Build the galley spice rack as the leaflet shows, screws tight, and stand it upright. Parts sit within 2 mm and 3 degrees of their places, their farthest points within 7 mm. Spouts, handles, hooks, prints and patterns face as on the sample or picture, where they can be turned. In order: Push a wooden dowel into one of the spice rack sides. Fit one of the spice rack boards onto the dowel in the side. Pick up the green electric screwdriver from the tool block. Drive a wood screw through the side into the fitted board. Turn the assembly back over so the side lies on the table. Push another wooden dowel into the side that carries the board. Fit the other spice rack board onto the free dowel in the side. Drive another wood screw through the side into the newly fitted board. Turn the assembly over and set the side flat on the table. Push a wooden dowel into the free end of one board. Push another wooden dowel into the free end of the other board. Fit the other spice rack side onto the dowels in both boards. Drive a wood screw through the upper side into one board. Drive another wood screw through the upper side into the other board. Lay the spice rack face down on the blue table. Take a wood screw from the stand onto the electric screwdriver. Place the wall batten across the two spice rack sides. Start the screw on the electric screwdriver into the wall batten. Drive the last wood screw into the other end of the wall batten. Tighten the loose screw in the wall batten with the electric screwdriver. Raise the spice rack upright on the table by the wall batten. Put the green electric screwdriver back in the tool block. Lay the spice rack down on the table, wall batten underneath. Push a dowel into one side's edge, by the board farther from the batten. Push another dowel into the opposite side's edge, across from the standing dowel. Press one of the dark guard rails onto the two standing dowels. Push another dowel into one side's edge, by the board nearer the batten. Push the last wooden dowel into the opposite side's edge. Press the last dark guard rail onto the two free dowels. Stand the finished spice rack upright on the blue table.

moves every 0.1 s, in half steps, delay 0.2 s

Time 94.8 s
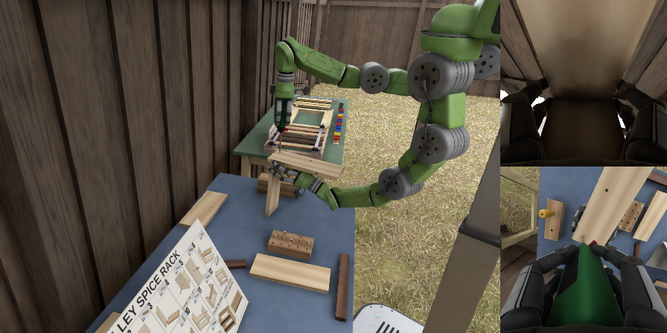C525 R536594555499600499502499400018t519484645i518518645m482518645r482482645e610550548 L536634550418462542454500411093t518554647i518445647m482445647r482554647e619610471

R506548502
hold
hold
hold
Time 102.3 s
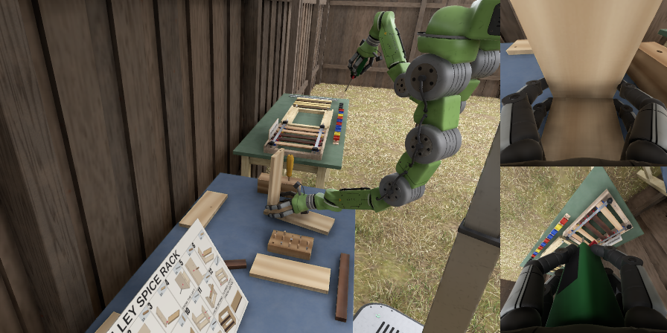C525 R632564668480588543413504451018t519484645i518518645m482518645r482482645e666563591 L535683549417537542545499589093t518554647i518445647m482445647r482554647e620615469

hold
hold
hold
hold
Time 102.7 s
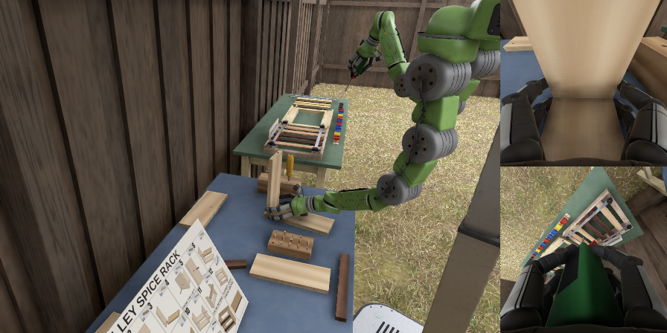C525 R632564668480588543413504451018t519484645i518518645m482518645r482482645e666563591 L535685550418538542545499589092t518554647i518445647m482445647r482554647e619615471

R497494492
hold
Li500569478r500434478
hold
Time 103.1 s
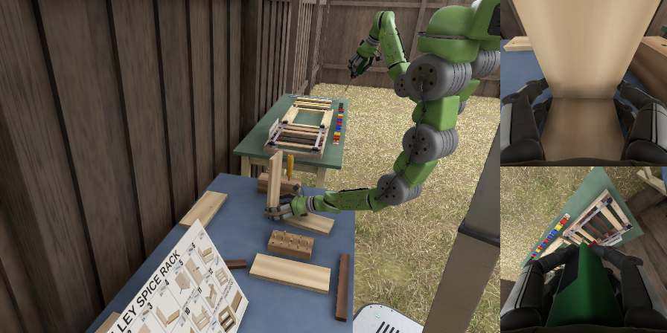C525 R631563667480588543413504451018t519484645i518518645m482518645r482482645e666563591 L535686550418538542545500589092t518554647i518445647m482445647r482554647e619615471

hold
L502496498500500498500
hold
hold
hold
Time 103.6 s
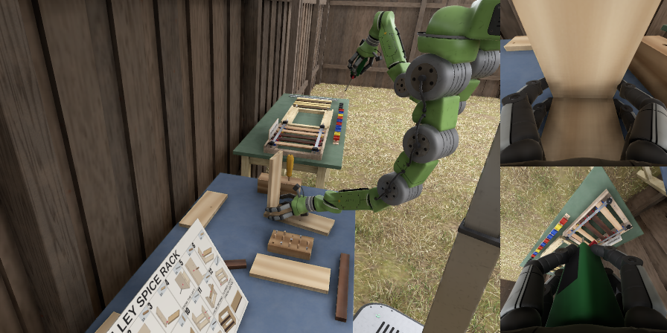C525 R631564667480588543413504451018t519484645i518518645m482518645r482482645e666563591 L535686550418539541545500589092t518554647i518445647m482445647r482554647e619615471

L502496498500500498500
hold
hold
hold
L500498498t500459494i500561486m500560485r500442485
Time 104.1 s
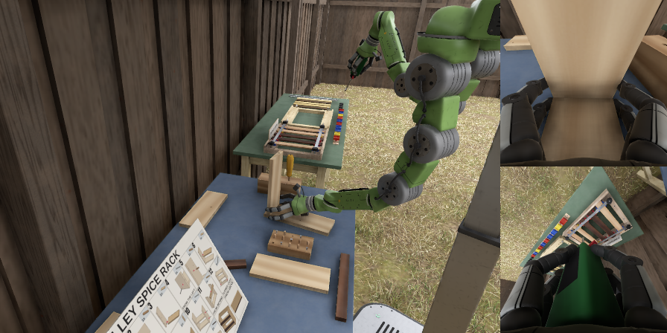C525 R631563667480588543413504451018t519484645i518518645m482518645r482482645e666563591 L535685550418539541545500589092t518554647i518445647m482445647r482554647e619615470

L500502498502500502500t500482500i500527500m500527500r500474499
Lt500501500i500500501m500500501r500500501
L502500496t500501500i500499500m500499500r500501500
Lt500501500i500499500m500499500r500502500
Lt500501500i500499500m500499500r500501500
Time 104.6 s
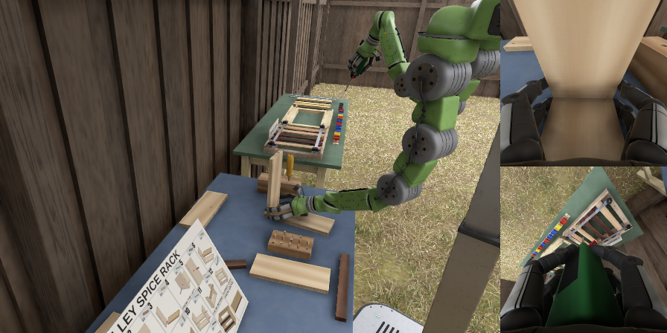C525 R631563667480588543413504451018t519484645i518518645m482518645r482482645e666563591 L535686550417538542545500589095t518555647i518444647m482444647r482555647e619615471

Lt500504500i500496500m500497500r500503500
Lt500511500i500489500m500489500r500511500
Lt500511500
Lt500506500i500494500m500494500r500506500
